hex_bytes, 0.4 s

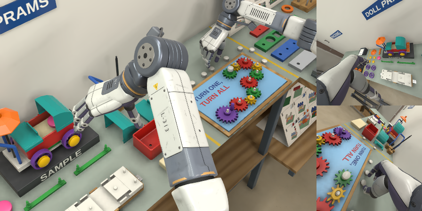R 219 1031 1184, 0 100 -1, -73 0 -69, 18, tips 15 24 124, 15 70 126, 7 43 74, -10 40 66, -22 39 59. L -92 655 560, 0 100 0, 100 0 -9, 96, tips 15 12 123, 21 -106 124, 4 -106 125, -13 -107 122, -28 -104 102. Base. Camera 1074, 1 73 68, 100 -1 0

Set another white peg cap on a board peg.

7FB801816800800800D13800800800800800800800800800800800800800800800800800800800800800000800800800800800800800800800800800800800800800800800800
